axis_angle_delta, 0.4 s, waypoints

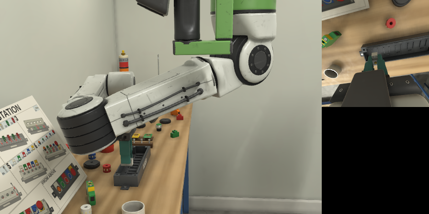R 644 -143 73, 0 0 -100, 0 -100 0, 15. Base. Camera 411 796 459, 13 -96 -23, -99 -13 -3

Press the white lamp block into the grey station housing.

position: -0.2 0.1 -2.2; rotation: 0.09 -1.00 -0.01 0.5; gripper: 0.0
base: 0.0 0.0 0.0
